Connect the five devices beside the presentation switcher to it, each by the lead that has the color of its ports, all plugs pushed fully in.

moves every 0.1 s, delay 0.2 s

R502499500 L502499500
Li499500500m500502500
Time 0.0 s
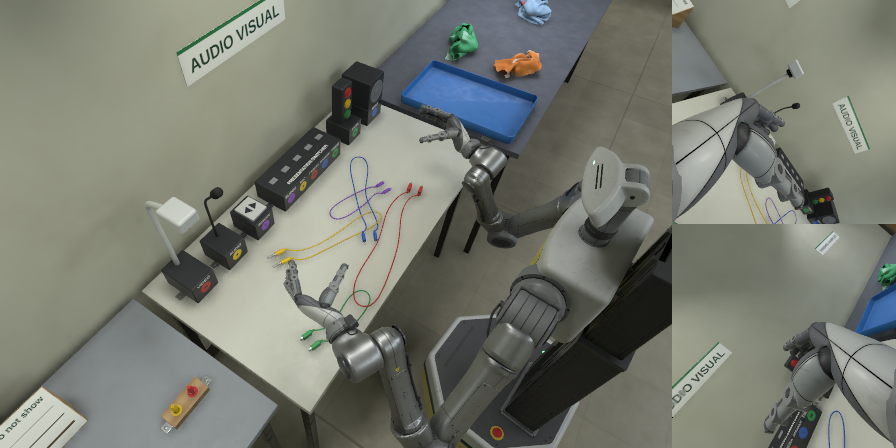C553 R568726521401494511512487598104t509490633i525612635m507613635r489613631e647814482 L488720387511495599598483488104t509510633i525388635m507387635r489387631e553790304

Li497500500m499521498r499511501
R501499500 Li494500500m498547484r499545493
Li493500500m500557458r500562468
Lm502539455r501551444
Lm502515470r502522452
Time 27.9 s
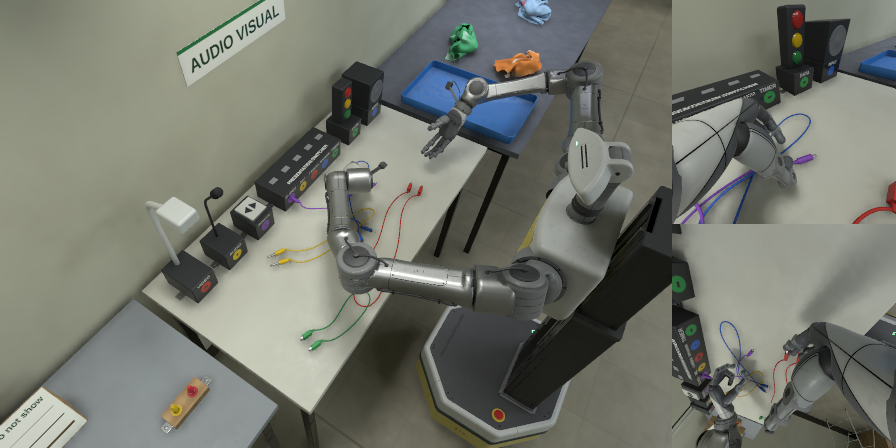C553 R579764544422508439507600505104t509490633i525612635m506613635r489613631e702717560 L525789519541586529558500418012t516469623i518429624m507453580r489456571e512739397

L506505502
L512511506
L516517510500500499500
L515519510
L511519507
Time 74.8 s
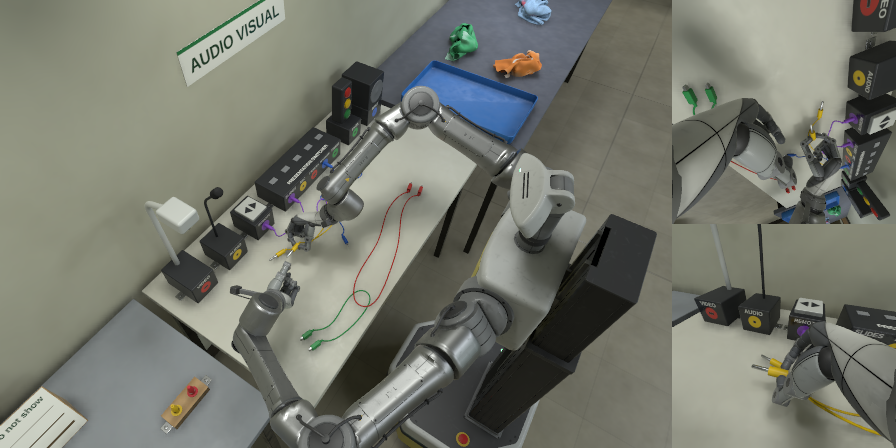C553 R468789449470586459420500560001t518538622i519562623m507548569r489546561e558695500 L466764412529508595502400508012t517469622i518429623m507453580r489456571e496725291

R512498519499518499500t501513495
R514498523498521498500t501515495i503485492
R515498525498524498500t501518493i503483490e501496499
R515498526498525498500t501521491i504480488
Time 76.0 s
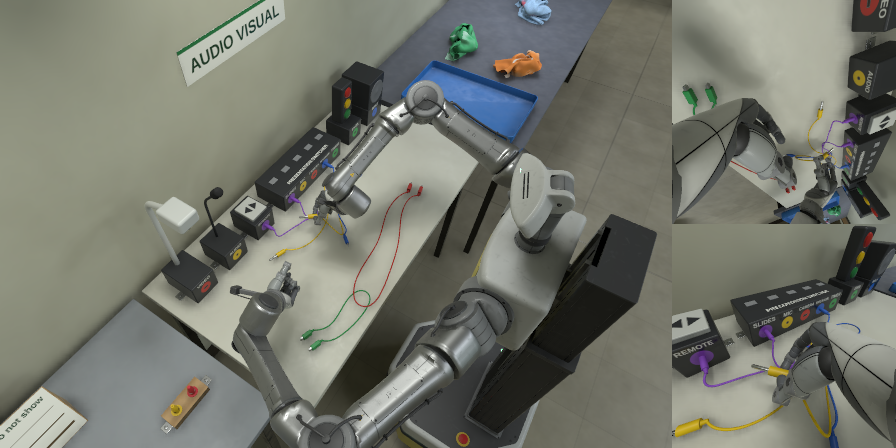C553 R482787478451587492499508600001t518538621i520562623m507548568r489546560e561693502 L466764412529508595502400508012t517469622i518429623m507453580r489456571e496725291

R514497528503526499500t503528487
R515497528504526499500t503528487
R513499527504525499500t503528486
R508503528503523498500t503528486
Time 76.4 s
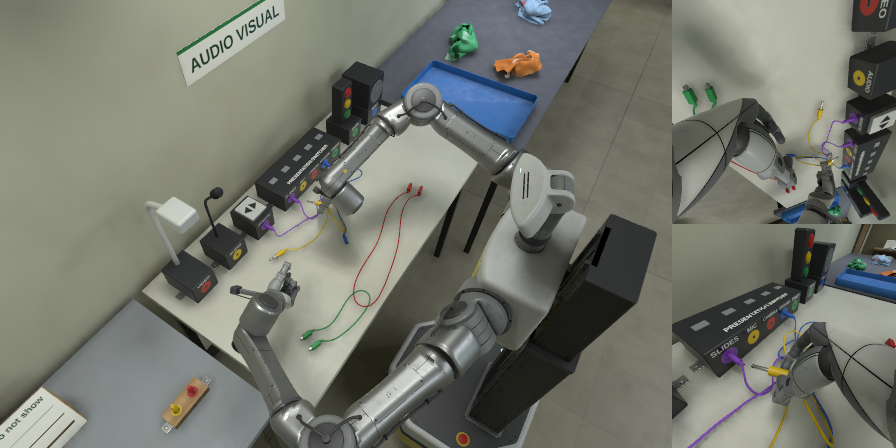C553 R488786491452587513534505594000t518539621i520562623m507548568r489546560e560694502 L466764412529508595502400508012t517469622i518429623m507453580r489456571e496725291

R501509528503520499500t503528486
R491516525502513499500t503528487
R483520520501506500500t503528487
R482516515t503528486
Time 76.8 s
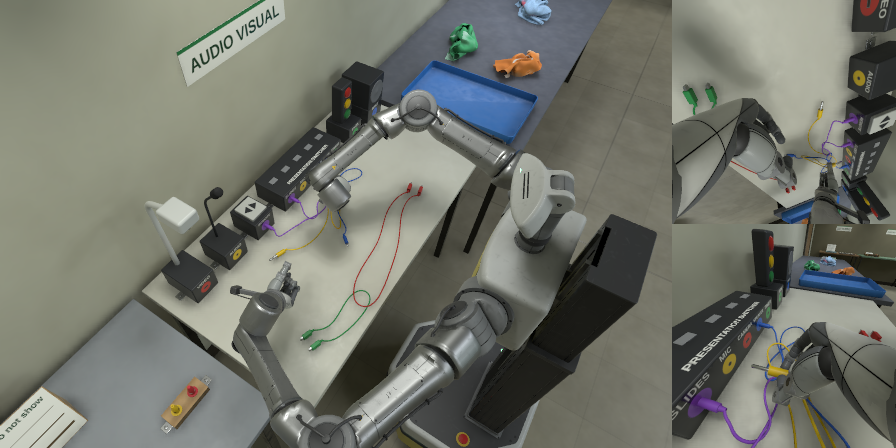C553 R490788503460587530561501579000t518539621i520562623m507548568r489546560e557699501 L466764412529508595502400508012t517469622i518429623m507453580r489456571e496725291

R485508511t503528486
R492502506t503528486
Rt502526488i505475484
R501499500t502521491i504479488m500501499r500501499
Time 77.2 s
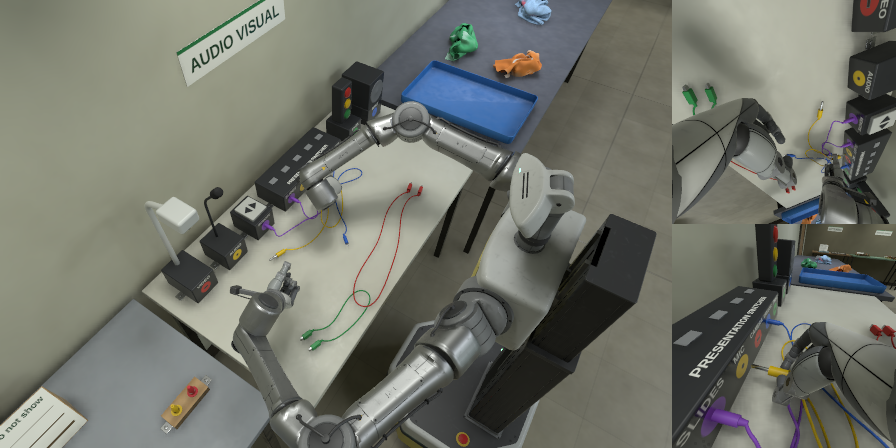C553 R483794509462587531564500577000t518539621i520562623m507548568r489546560e554707499 L466764412529508595502400508012t517469622i518429623m507453580r489456571e496725291

Rt501516494i503484491m500501498r500501498
Rt500512496i502487494
Rt500512496m500499500r500499500
R500499501500499500500t500513495r500500501
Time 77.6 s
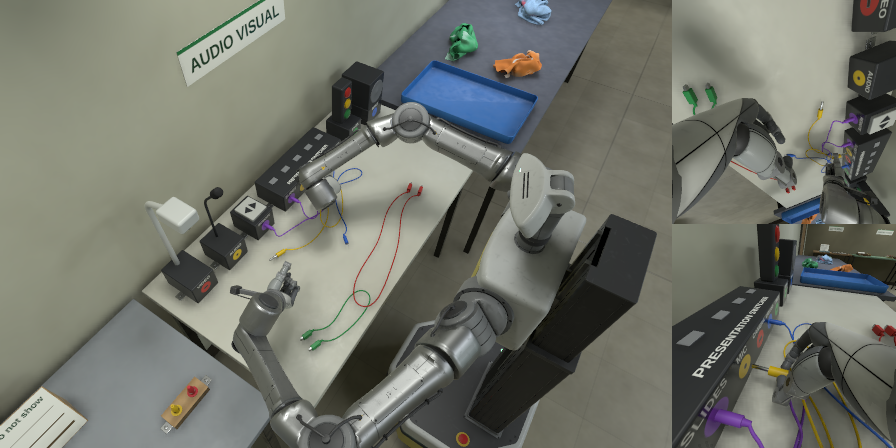C553 R483794509461587531563500577001t518538622i519562623m507549566r489547559e554708499 L466764412529508595502400508012t517469622i518429623m507453580r489456571e496725291

R498499502501496500500t500513495i503487493
R497499503501495500500t500513495m500500501
R497499503t500513495
R497499503500499501500t500513495
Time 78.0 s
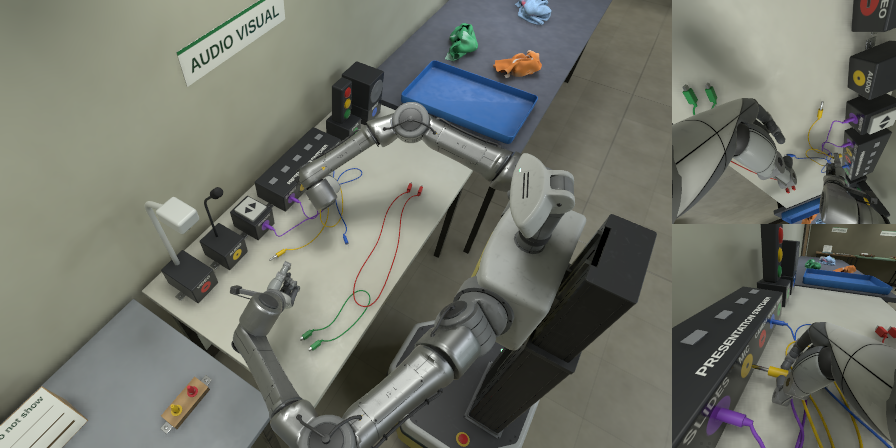C553 R482794509461587531561499579001t518538622i520562623m507548567r489547560e554707499 L466764412529508595502400508012t517469622i518429623m507453580r489456571e496725291

R497499503t500513495
R496499504t500513495
R494499505t500514494i501485492
R493499505t501517493i502483490
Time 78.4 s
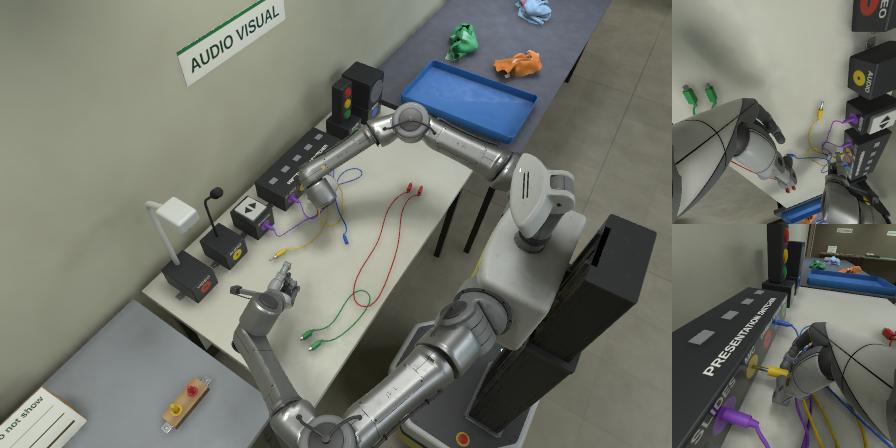C553 R480794511460586530559500580001t518538622i520562623m507549567r489547560e554708499 L466764412529508595502400508012t517469622i518429623m507453580r489456571e496725291

R494499505t501517493
R494499505t500514495i503486493
R494499506t501517493i504483490
R494499505t501520491i504480488
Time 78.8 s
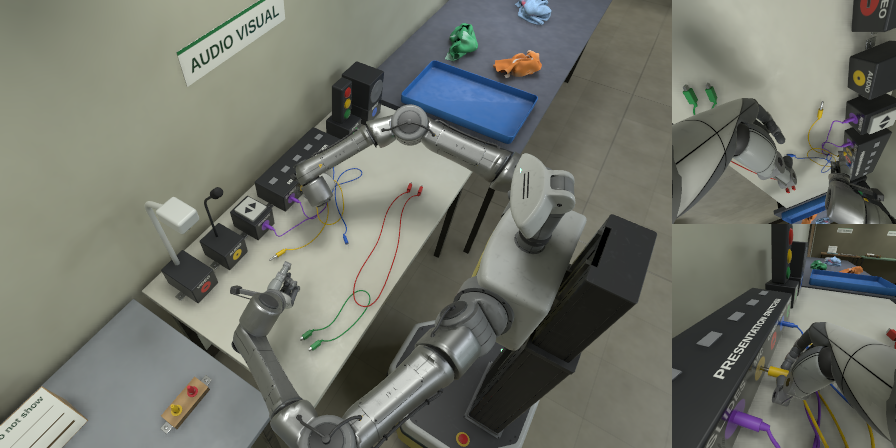C553 R478794512460586530559500580001t518538621i519562623m507549567r489547560e553709498 L466764412529508595502400508012t517469622i518429623m507453580r489456571e496725291

R494499505t501523490i505478486
R494500506t502526488i506476484
R493500506t503528487i506473482
R494500505t503528486i506474482
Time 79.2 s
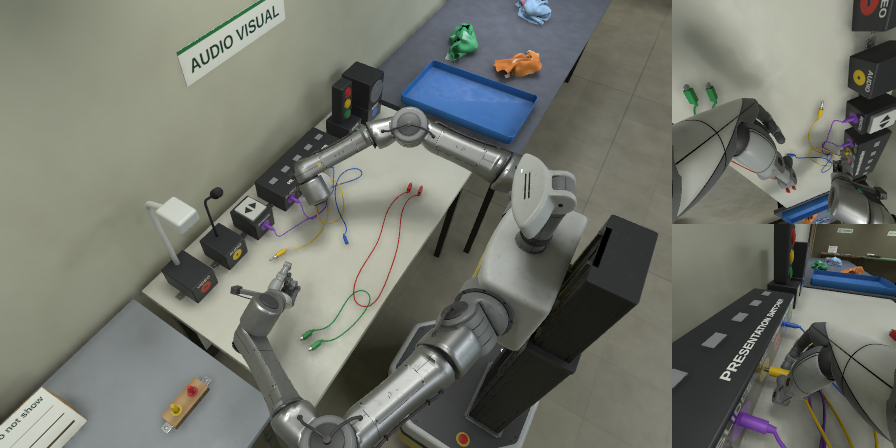C553 R476794513460586530559500580001t518538621i519562623m507549567r489547560e552710497 L466764412529508595502400508012t517469622i518429623m507453580r489456571e496725291

R495500505t503528486
R496500505t503528487
Rt503528487i506474483
Rt503528487
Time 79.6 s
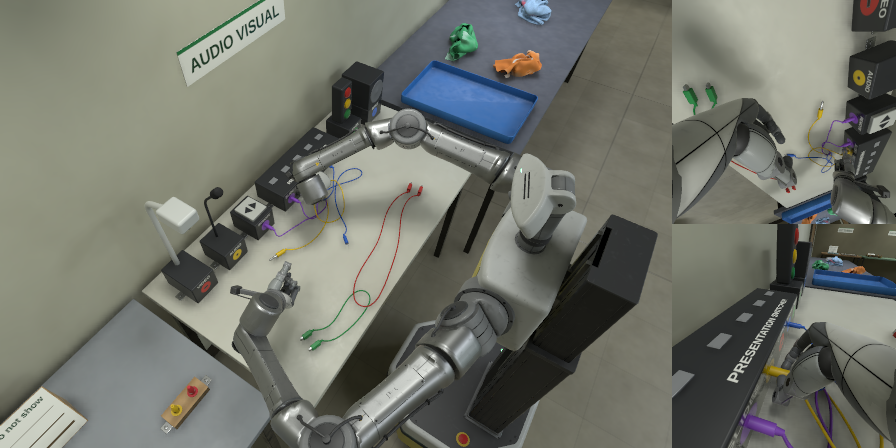C553 R474794514460586530559500580001t518538621i519562622m507549567r489547560e552712497 L466764412529508595502400507012t517469622i518429623m507453580r489456571e496725291

Rt503528487
Rt503528487
R498499503t503528487
R502499500t503528487
R504498499t503528487
Rt503528487
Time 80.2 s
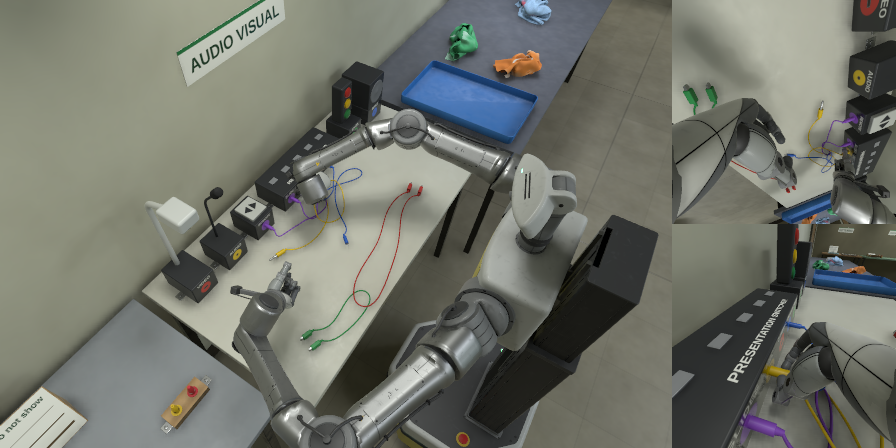C553 R474794514459586530559500581001t518538621i519562622m507549567r489547560e552712497 L466764412529508595502400508012t517469622i518429623m507453580r489456571e496725291

Rt503528487
Rt502524490i505478486
Rt502519493i504482490m500501498r500500499
R501499501t501510497i502490496m500500499 L502493500
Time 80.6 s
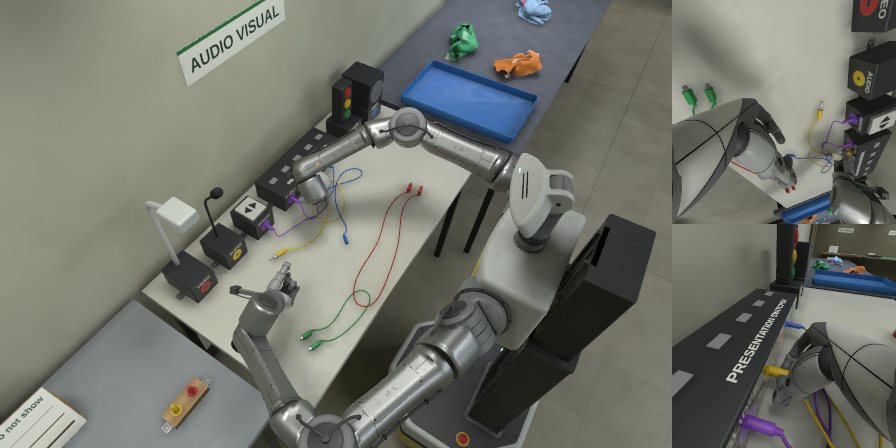C553 R475794514459586530559500581001t518538621i519562623m507549567r489547560e552711497 L466764413529508595502400508012t517469622i518429623m507453580r489456571e496725291

R499499502t500500499i500499500m500500501r500500501 L501483500
R498499503i500500499r500500501 L501469500
Rt500500499i500500499m500500501 L501457500
R501495500i500500499 L501447500
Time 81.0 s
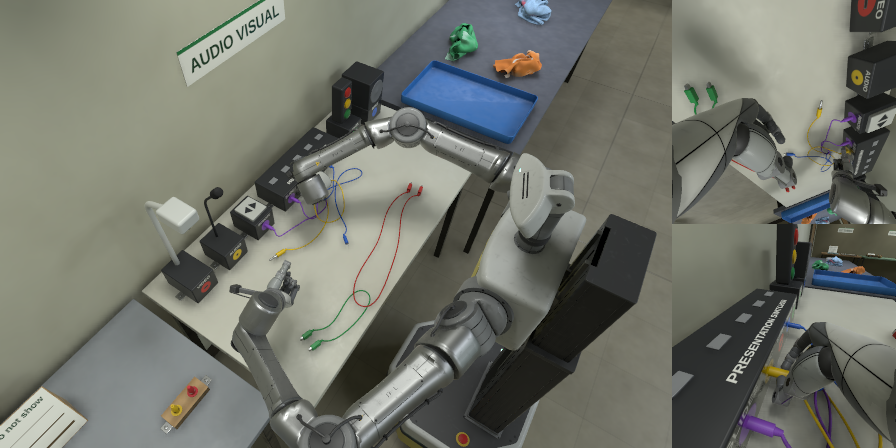C553 R475794514460586530559500580002t517537622i519563624m507549567r489547559e552711497 L466761412529508595502400508012t517469622i518429623m507453580r489456571e496724291

R504485498t500499500i500501500 L500440500
R512476493t499496500i499505500 L501439500
R523470486t499494501i499507501m500499505r500498505e510470505 L501443499
R529470477499497500500m500499506r500497507 L502453500
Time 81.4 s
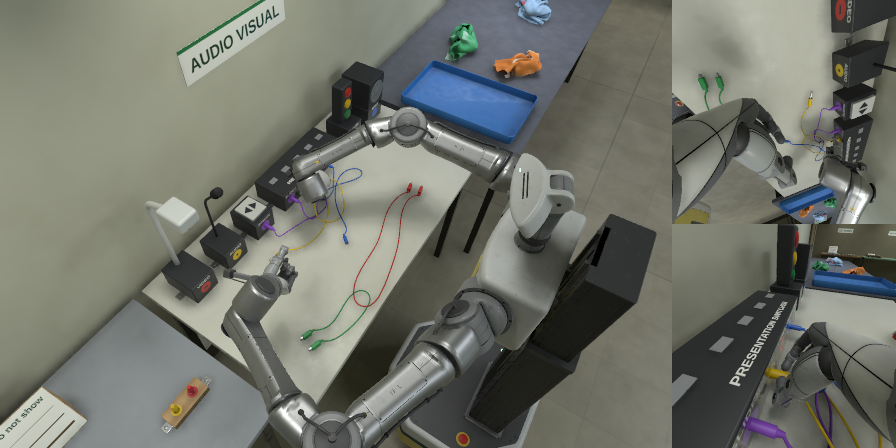C553 R474792515460586530559500580004t517536621i519564623m507549568r489547560e553709497 L466742412529508595502400508012t517469622i518429623m507453580r489456571e497717291

R529472469498492499500i500503500m500500506r500497507 L502465500
R518482466497486498500m500500506r500499505 L501478500
R502494468496480497500i500501500m500499506r500500504 L501489500
R489503471496477497500 L501497501
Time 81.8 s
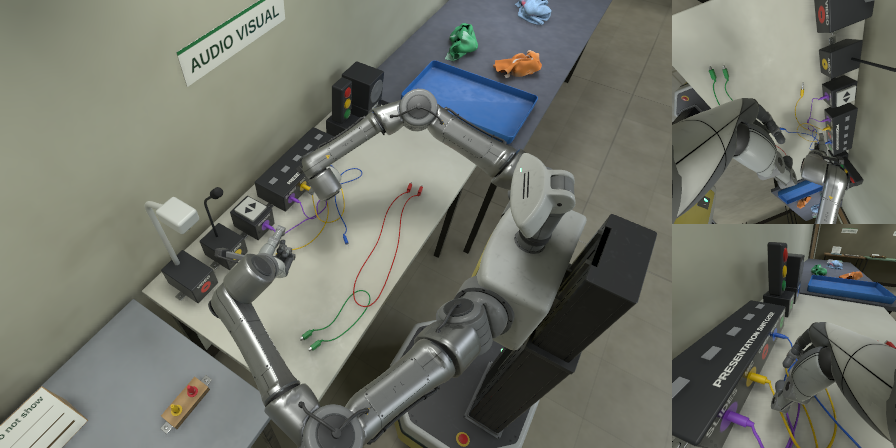C553 R484780506458586527555501583012t516531622i518571623m507548574r489544567e558696500 L466722412529508595502400508012t517469622i518429623m507453580r489456571e496712293

R485507472495476497500t500499500
R485507471496475498500
R485506471497475499500
R484506470498475500500r500499501
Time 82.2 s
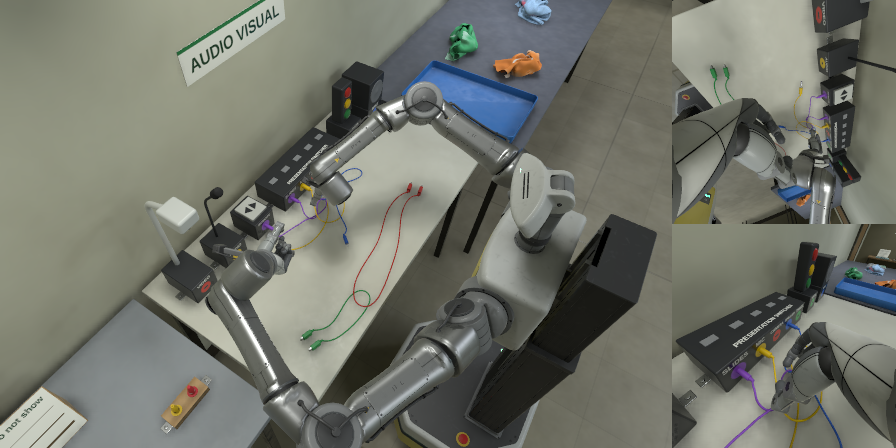C553 R481780492456589509528504596013t516530622i518572623m507547580r489544571e560692501 L465720412529508595502400508012t517469622i518429623m507453580r489456571e495711294

R484507470498475501500
R484507470499475502500
R484507470500475503500
R484507469500475504500
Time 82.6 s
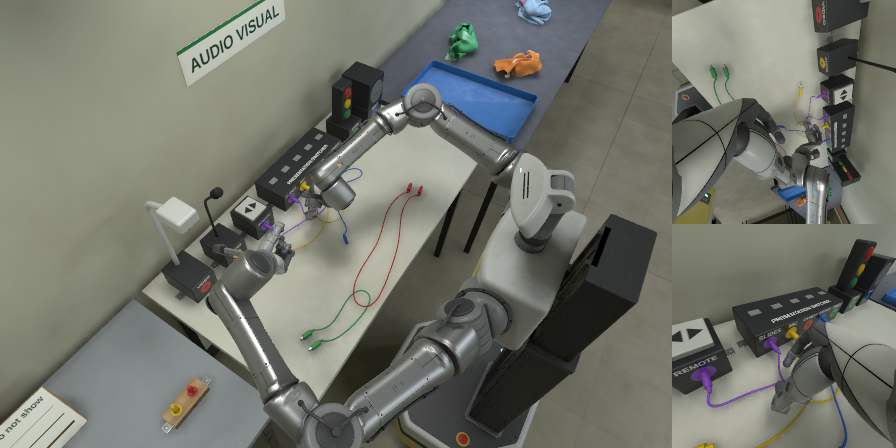C553 R474783480457590491494507600013t516529622i518572623m507547580r489543572e559694500 L466720412529508595502400508012t517469622i518429623m507453580r489456571e495711294

R484507470501475505500
R485506472501478505500e494509495
R487505475501481505500e494508494
R490504480501485504500
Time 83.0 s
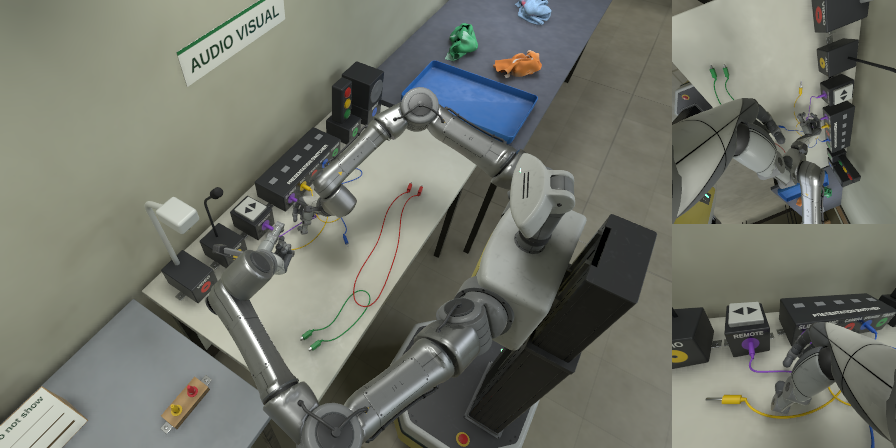C553 R467786467459588477460505591013t516529622i518572623m507547580r489543572e557697500 L466720412529508595502400508012t517469622i518429623m507453580r489456571e495711294

R493503486501488503500
R496502492500492502500
R499500497
R501499499
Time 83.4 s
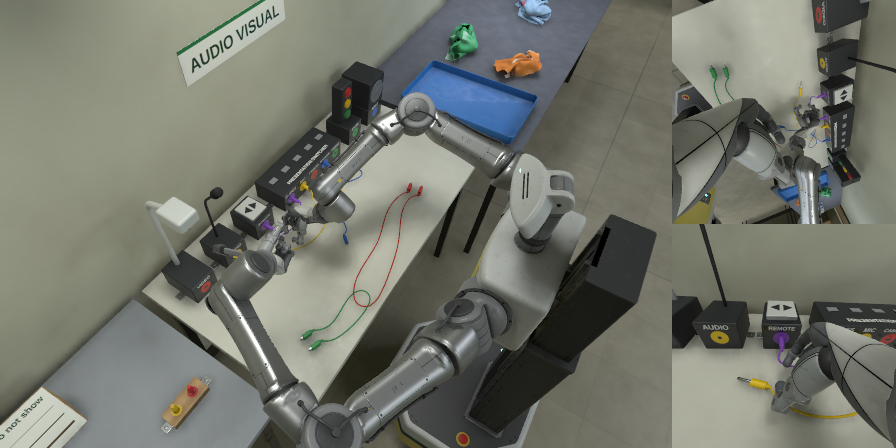C553 R462789458461587470440501580013t516529622i518572623m507547580r489543572e555699498 L465720412529508595502400508012t517469622i518429623m507453580r489456571e495711294

R502499500500500501500
hold
hold
R501499500
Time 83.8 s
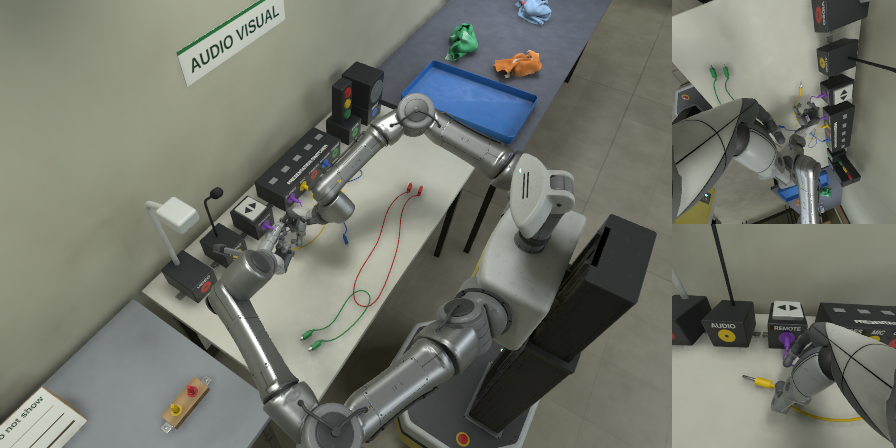C553 R461789457461586468437500578013t516529622i518572623m507547580r489543572e555700498 L466720412529508595502400508012t517469622i518429623m507453580r489456571e495711294

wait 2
R501498500 L502498501
hold
L502499501
R501499500 Le500498500
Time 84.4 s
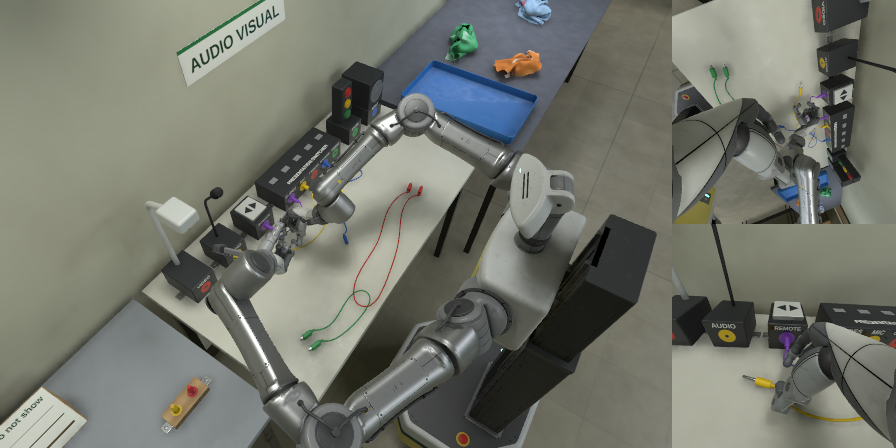C553 R461789457461586468437500578013t516529622i518572623m507547580r489543572e555700498 L466720412529508595502400508012t517469622i518429623m507453580r489456571e495711294

hold
R500500500
R497505497
R492511493
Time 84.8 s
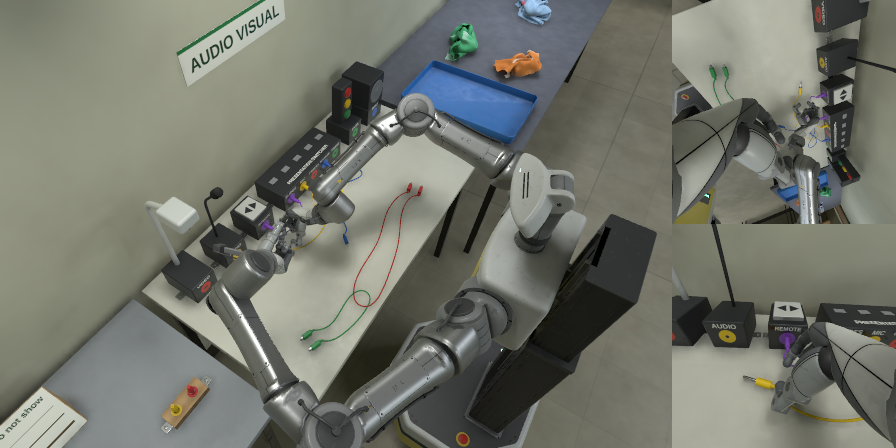C553 R461789457461586468437500578013t516529622i518572623m507547580r489543572e555700498 L466720412529508595502400507012t517469622i518429623m507453580r489456571e496710294

R489517489
R488520489
R492519492
R497516496
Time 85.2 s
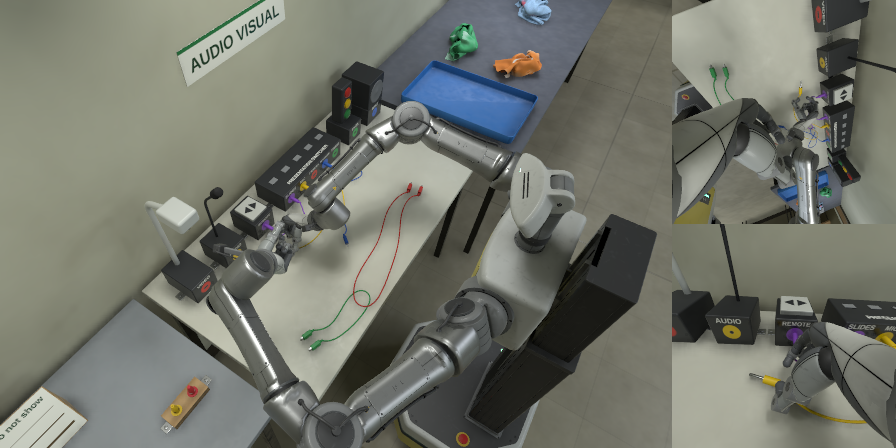C553 R457794454461586468437500578013t516529622i518572623m507547580r489543572e552704495 L466720412529508595502400508012t517469622i518429623m507453580r489456571e496710294

R500513499
R501511501
hold
R502502500
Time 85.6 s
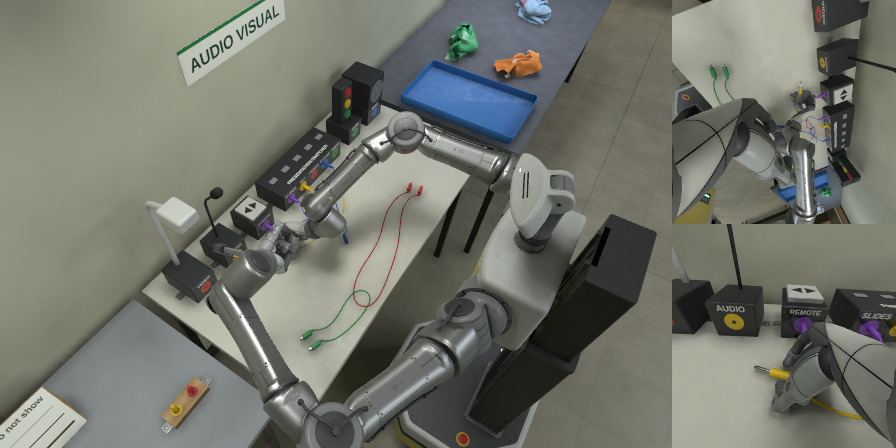C553 R455801452461586468437500578013t516529622i518572623m507547580r489543572e549710492 L466720412529508595502400508012t517469622i518429623m507453580r489456571e496710294

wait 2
Rt500502500i500497500
Rt500504500i500495500
R502500500
Rt500504500i500495500
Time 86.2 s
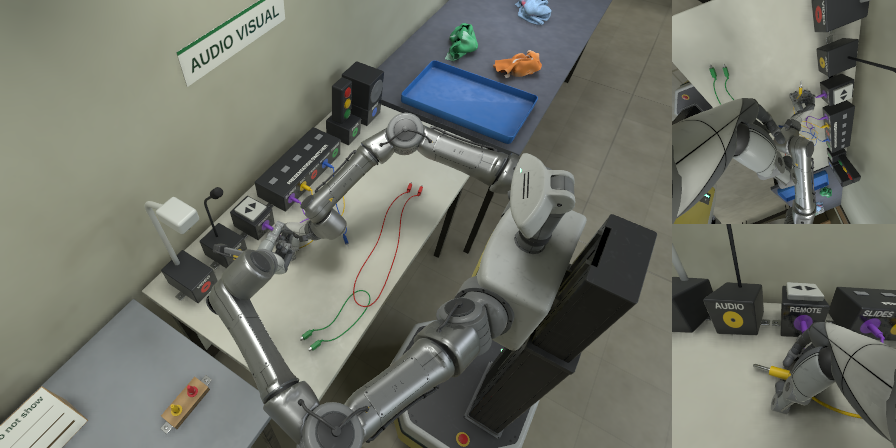C553 R455802452460586469437500578013t516530622i518572623m507547580r489543572e549711492 L466720412529508595502400508012t517469622i518429623m507453580r489456571e496710294

Rt501504501i501496501
Ri501496501
Rt501504500i501495500
Rt500505498i500495497r500500499
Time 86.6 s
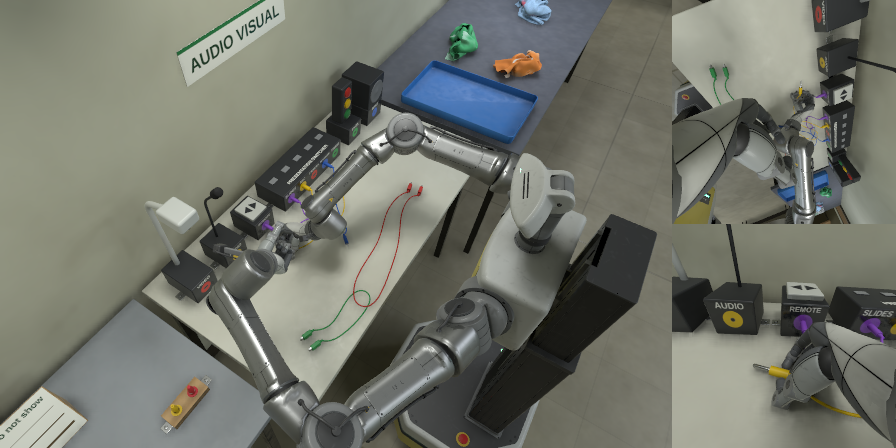C553 R455802452461586469437500578005t517535622i519565624m507547580r489543572e549711492 L466720412529508595502400508012t517469622i518429623m507453580r489456571e496710294

R501496500t502516494i503484491m500500498r500500497
R501490500t503527487i505475483m500500496
R501481500t502523490i503479487r500500497
R502476500t501516494i501484491m500500497r500500497
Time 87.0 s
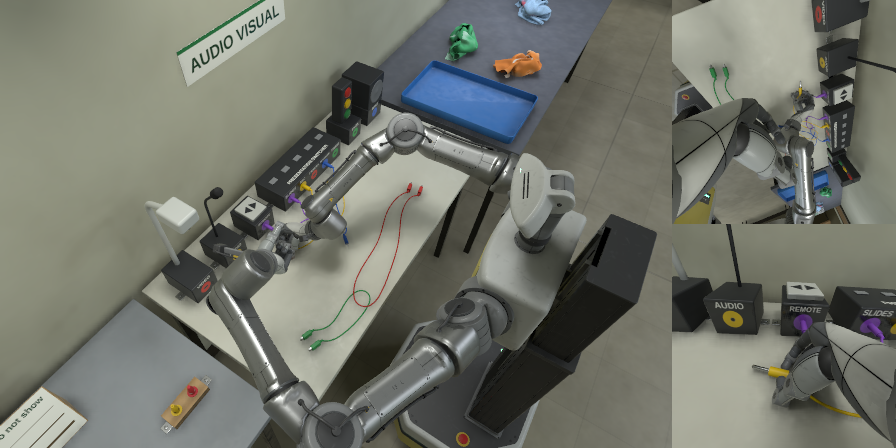C553 R455802452461586468437500578001t518537622i520563623m507547579r489543570e549711492 L466720412529508595502400508012t517469622i518429623m507453580r489456571e496711294

R502472501t501512496i501488494m500500497r500500497
R502472501t501512496m500500497r500501497
R501481500t501512496m500500497r500501497
R501492500t501512496m500500497r500501497
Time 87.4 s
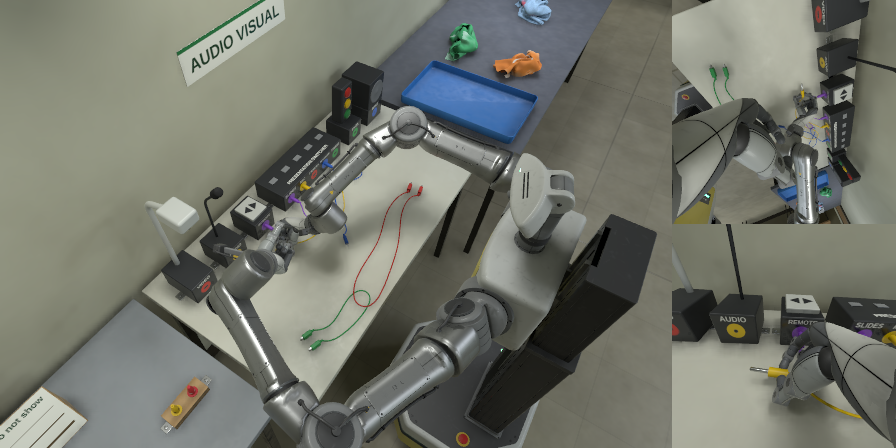C553 R455793452461586469437500578000t518538621i522562623m507547574r489543566e551706493 L466720412529508595502400508012t517469622i518429623m507453580r489456571e496710294

Rt501512496m500500497r500501497
Rt501512495i502488494m500500497
Rt501512495m500501498r500501498
Rt501512495r500501499 B499504498
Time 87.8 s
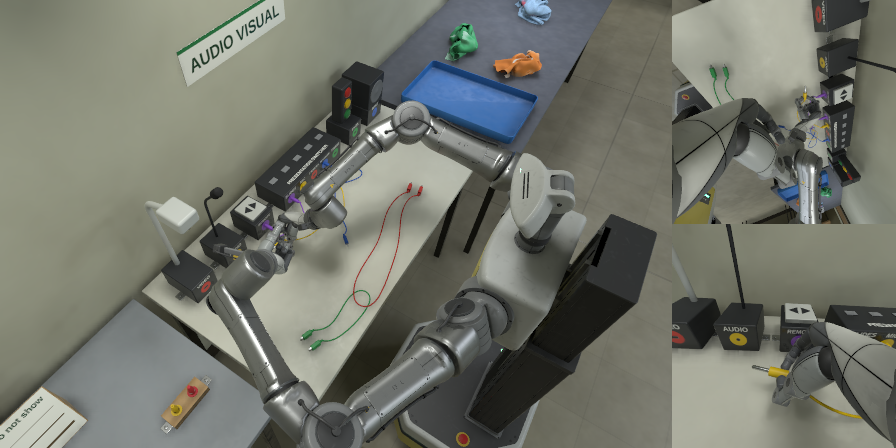C553 R455789452461586469437500578001t518538622i519562623m507547570r489545562e552703493 L466720412529508595502400508012t517469622i518429623m507453580r489456571e496710294

Rt501513496m500501499r500502499 B498512496
Rt501513496 B496522492
Rt501513496 B494532489
Rt501513495 B493540486
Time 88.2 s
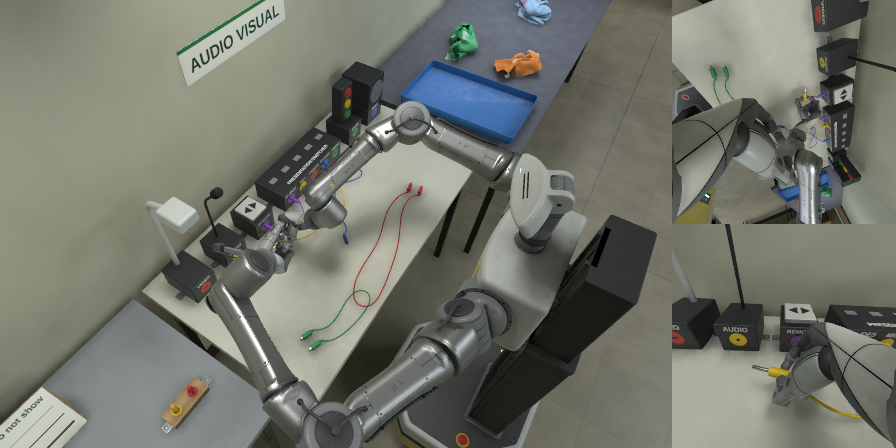C553 R455789452460586468438500578001t518538622i519562623m507548568r489546560e552703492 L465720412529508595502400508012t517469622i518429623m507453580r489456571e494710293

Rt501513495 B492547484
Rt501513495 B491553481
Rt501513496 B490559479
Rt501513496 B489563477
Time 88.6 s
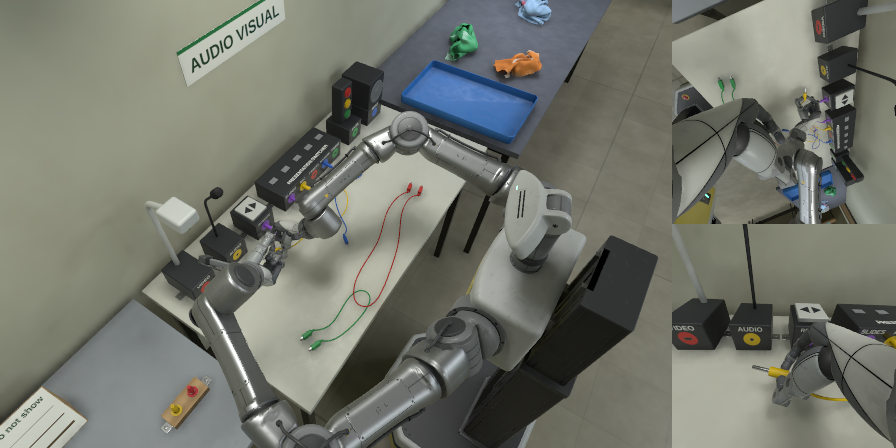C553 R450789443459586470441500580001t518538622i519562623m507548568r489547560e549703480 L459720403533508594502400507012t517469622i518429623m507453580r489456571e485710283

Rt501513495 B488567477
Rt501513495 B488569476
Rt501513495 B489568476
Rt501512496 B489567476
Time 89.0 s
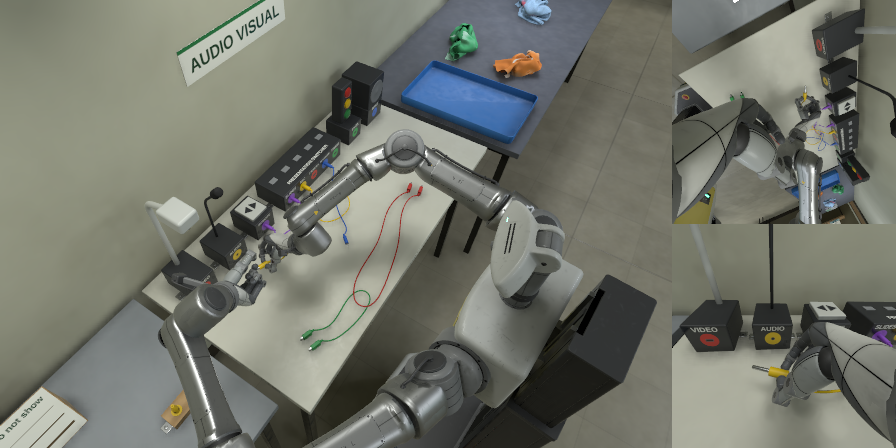C553 R443789431457586473446500584001t518538622i519562623m507548568r489547560e544703461 L450720390539508592502400507012t517469622i518429623m507453580r489456571e467710269

Rt501512496 B489564477
Rt501513496 B490561479
Rt501513495 B490556481
Rt501513495 B491551482
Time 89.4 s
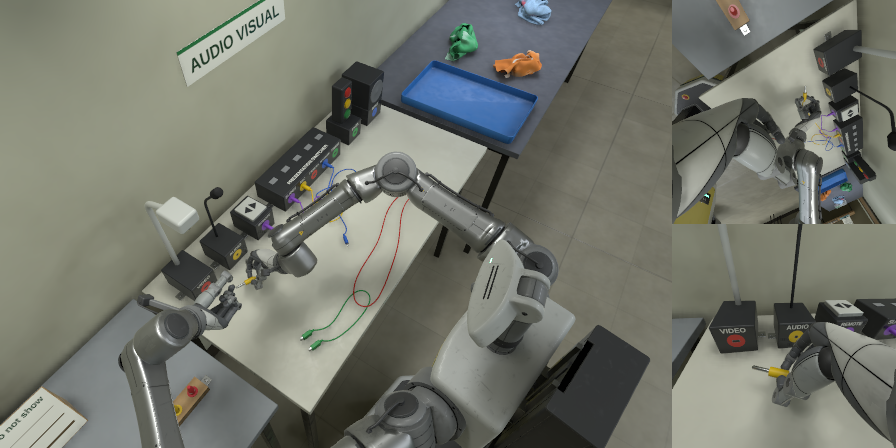C553 R434789418456586476452500588001t518538622i519562623m507548568r489547560e537703441 L438720376545508589503400507012t517469622i518429623m507453580r489456571e447711255

Rt501513495 B492543485
Rt501512496 B494535487
Rt501512496 B495526491
Rt501512496 B497517494
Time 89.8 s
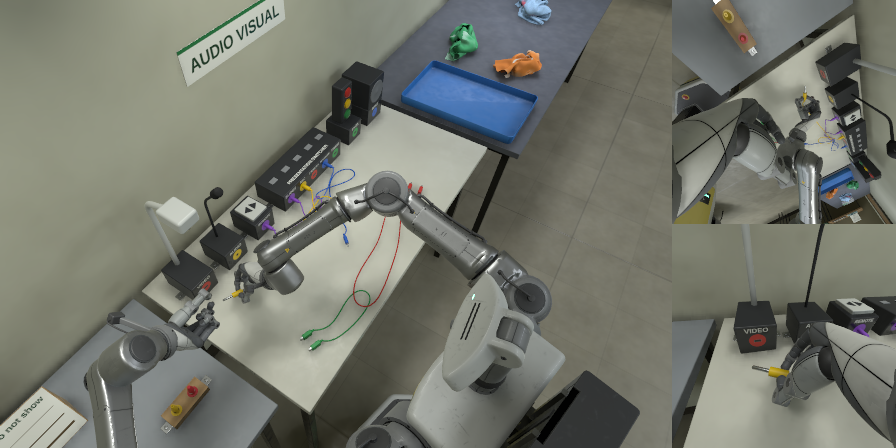C553 R427789408455586478456500590001t518538622i519562623m507548568r489547560e531703426 L428720366550508587503400507012t517469622i518429623m507453580r489456571e431710244

Rt501513495 B499508497
Rt501513495
Rt500513496
Rt500512496
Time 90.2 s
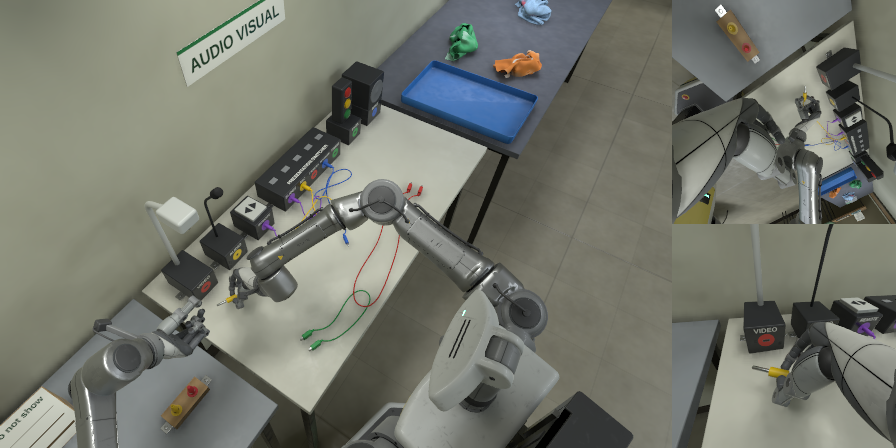C553 R424789404454586479458500591001t518538622i519562623m507548568r489547560e528703421 L425720362551508586503400507012t517469622i518429623m507453580r489456571e425710241

Rt500512496
Rt500513495
Rt500513495
Rt500513495
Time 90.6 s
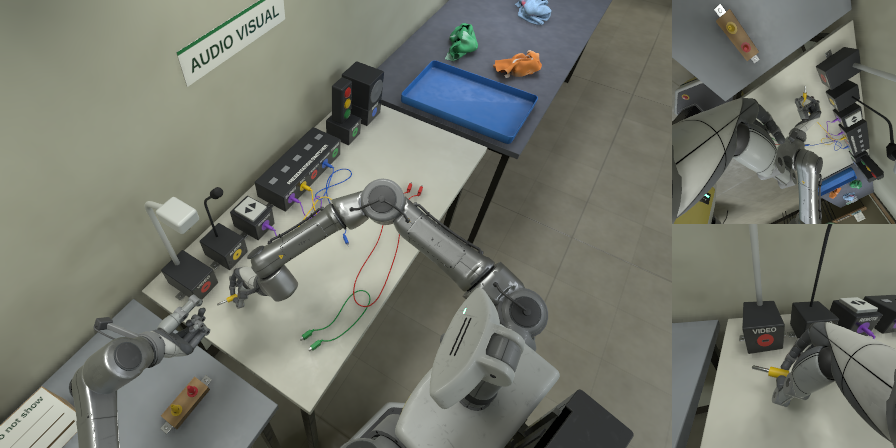C553 R424789404454586479458500591002t518538622i519562623m507548568r489547560e528703421 L425720363551508586503400507012t517469622i518429623m507453580r489456571e425710241

Rt500513496
Rt500512496
Rt500513495
R503499501500502500500t500513495
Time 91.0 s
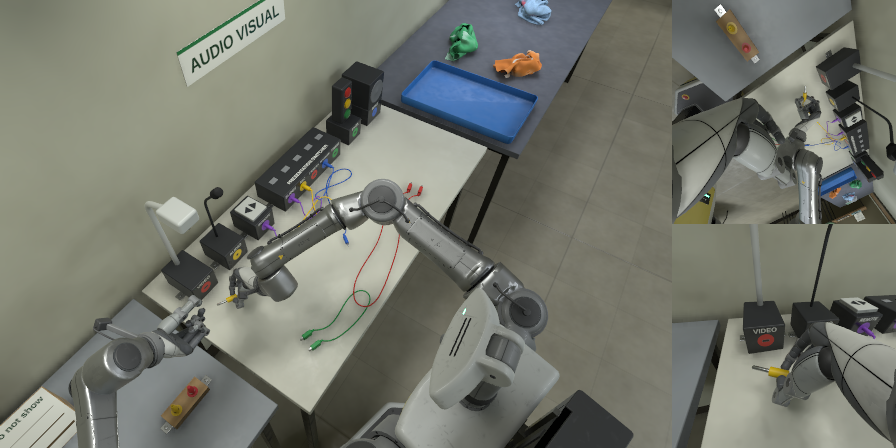C553 R424789404454586479458500591001t518538622i519562623m507548568r489547560e528703421 L425720363551508586503400507012t517469622i518429623m507453580r489456571e425710241

R505498504500506500500t500513495
R508497508500510500500t500513496
R511497511499515500500t500513496
R514497515499519500500t500513495
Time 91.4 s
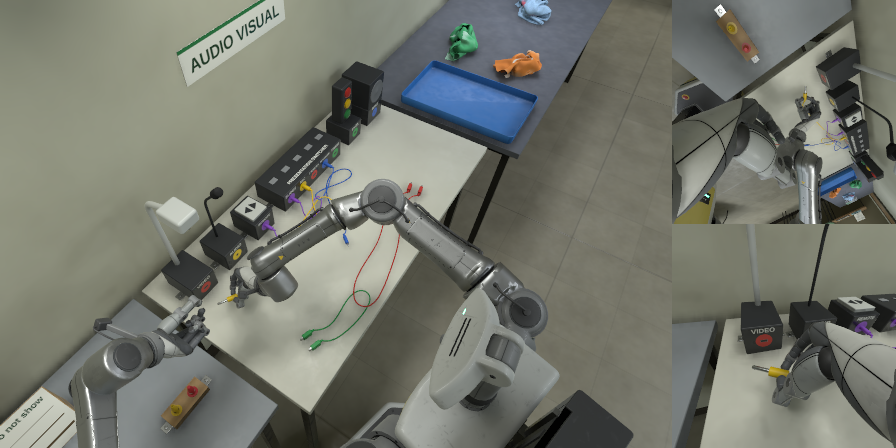C553 R425789405453586480461500592001t518538622i519562623m507548568r489547560e528703421 L425720363551508586503400507012t517469622i518429623m507453580r489456571e425710241

R515496517499523500500t501516494i503485492
R516496518499525500500t501519492i504482490
R516496518500526499500t501522491i504480488
R517496519500526499500t502524489i505477486
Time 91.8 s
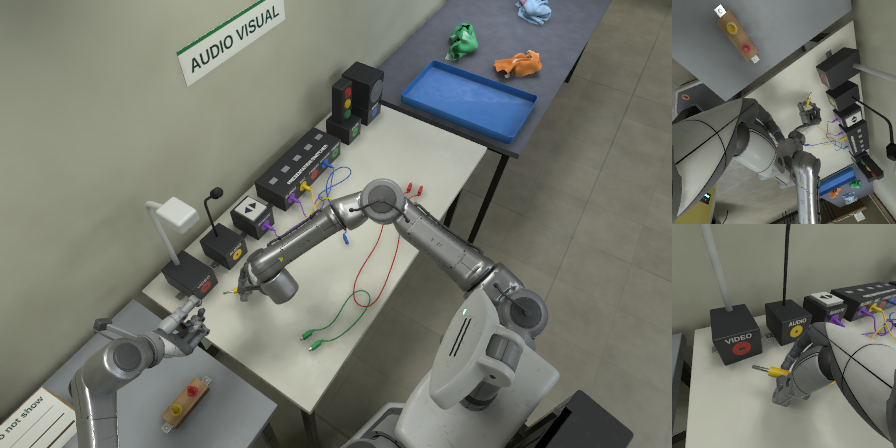C553 R430787411450586491485501599001t518538622i519562623m507548568r489547560e528701420 L425720363551508586503400507012t517469622i518429623m507453580r489456571e425710241

R516496519500526500500t502527487i505475483
R516496519501526500500t502528486i505474482
R516497519501526499500t502527486
R513499520501525499500t502527486i505474482
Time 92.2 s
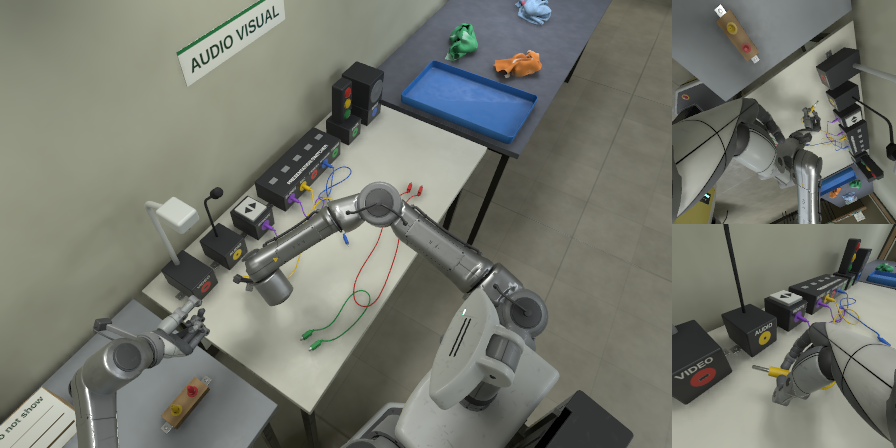C553 R436786419450586509521502598001t518539621i519562623m507548568r489547560e526701417 L425720363551508586503400507012t517469622i518429623m507453580r489456571e425710241

R508504521501523500500t502527486
R499511521501517500500t502527486
R488518519501510500500t502527486
R482519516t502527486
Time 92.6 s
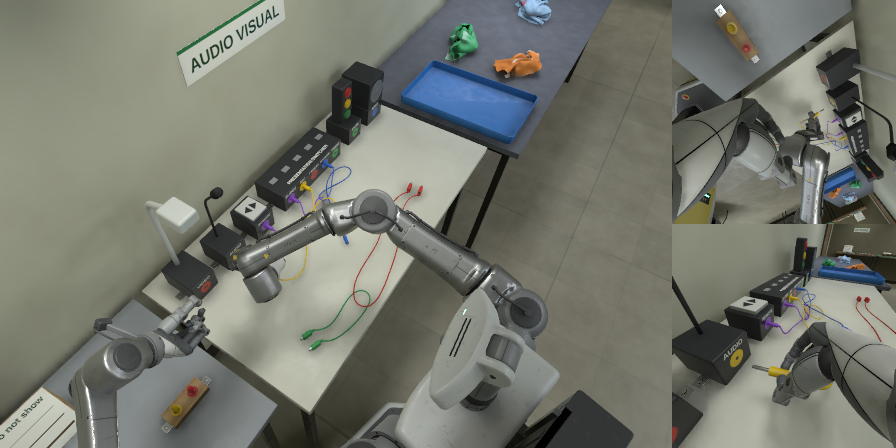C553 R441786428456586526553501585000t518539621i519562623m507548568r489547560e522705414 L425720363551508586503400507012t517469622i518429623m507453580r489456571e425710241

R483513513t502527486
R488505509t502527486
R495500505t502527486
Rt502526488i505475484
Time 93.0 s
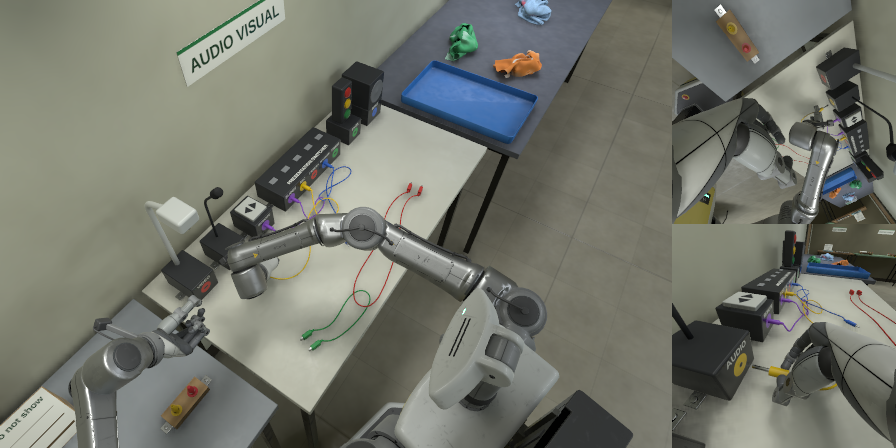C553 R435793435460586531561500579000t518539621i519562623m507548568r489547560e517715409 L425720363551508586503400507012t517469622i518429623m507453580r489456571e425710241

Rt501521491i504480488m500501499r500500499
Rt500515494i503485492m500501498r500501498
R500499500t500511495i502488494r500500499
R498499501t500512496m499500500
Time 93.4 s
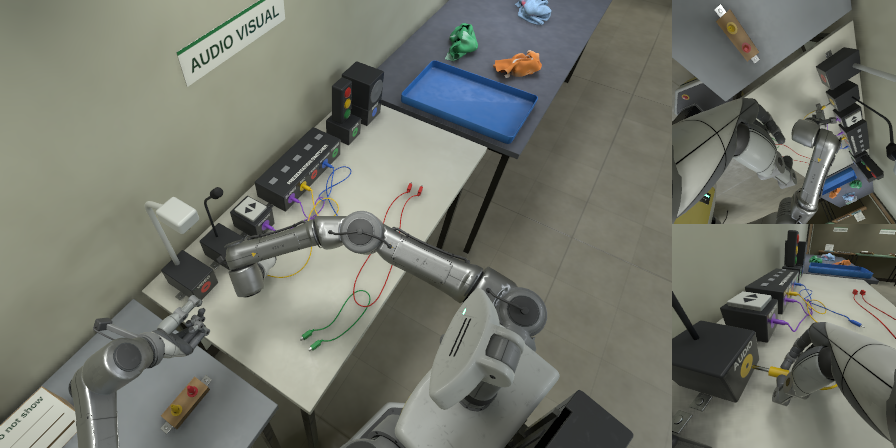C553 R433794437459586531560500580001t518539621i519562623m507549567r489547560e516717409 L425720363551508586503400507012t517469622i518429623m507453580r489456571e425710241

R497499502500499499500t500512496m500500501r500500501
R497499503t500512495
R498499503500500500500t500513495
R499499502t500513495
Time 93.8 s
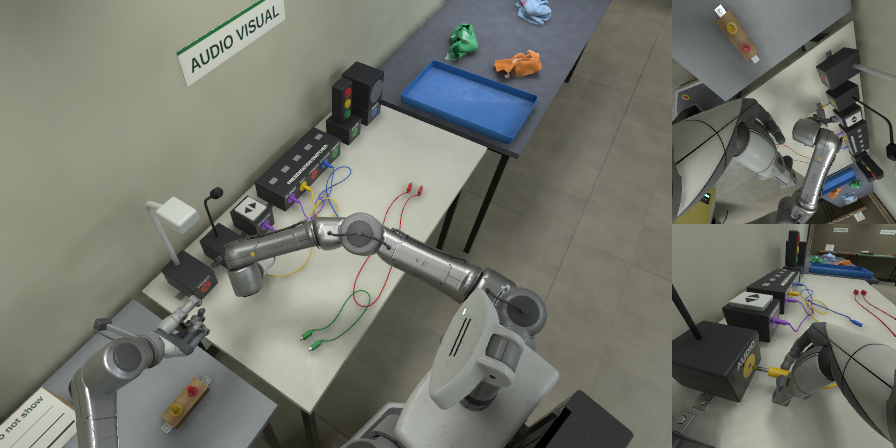C553 R432794437459586531560500580002t518538622i519562623m507549566r489547559e516718408 L425720363551508586503400507012t517469622i518429623m507453580r489456571e425710241

R499498501t500513495r500499500
Rt500513495
Rt500513495
Rt500513495
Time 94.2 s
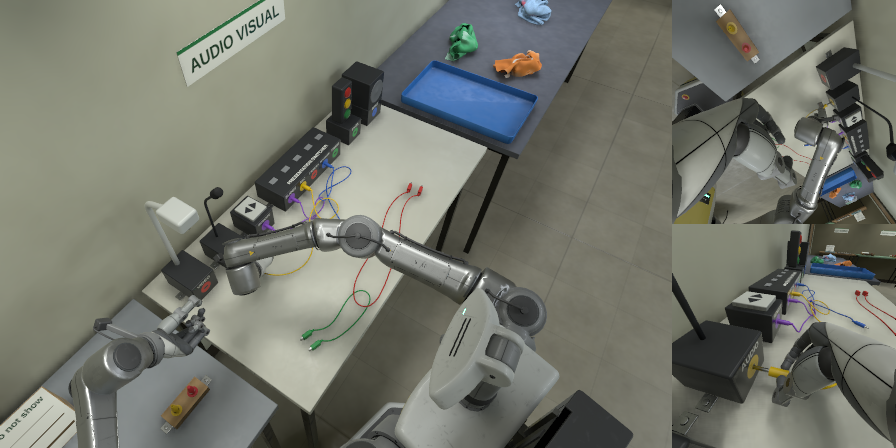C553 R431794438460586531560500580002t518538622i519562623m507549567r489547560e515719407 L425720363551508586503400507012t517469622i518429623m507453580r489456571e425710241

Rt500513495
R501499501t500513495
R498499502t500513495
R496499503t500513495
R494499504t500513495
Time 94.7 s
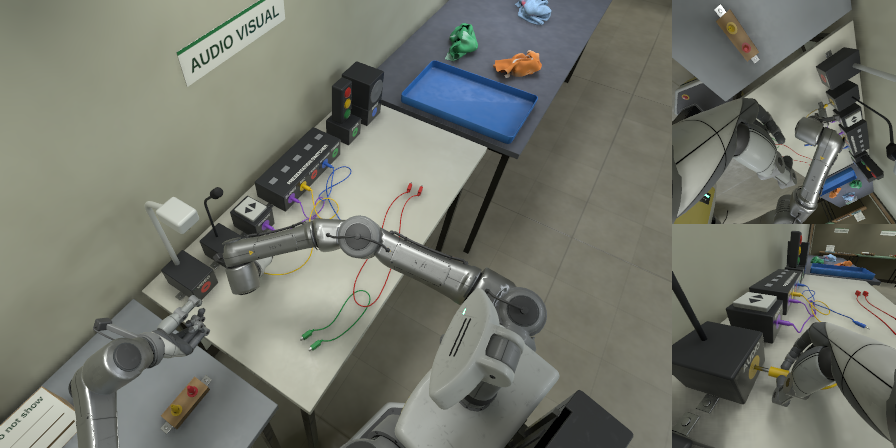C553 R431794439460586531560500580002t518538622i519562623m507549567r489546560e515719407 L425720363551508586503400507012t517469622i518429623m507453580r489456571e425710241

R494499505t500513495
R493499506t500516494i503485492m500499501
R493500506t501518493i504483490
R495500505t501521491i504480488
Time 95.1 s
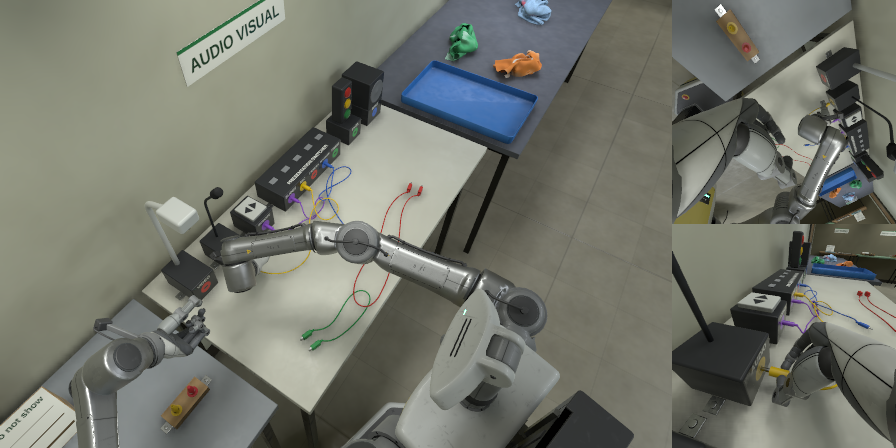C553 R428794440460586531560500580002t518538621i519562623m507549567r489546560e514721404 L425720363551508586503400507012t517469622i518429623m507453580r489456571e425710241

R494499506t501524489i505478486
R493500506t503526488i506475484
R492500507t503528487i506474483
R494500505t503528487
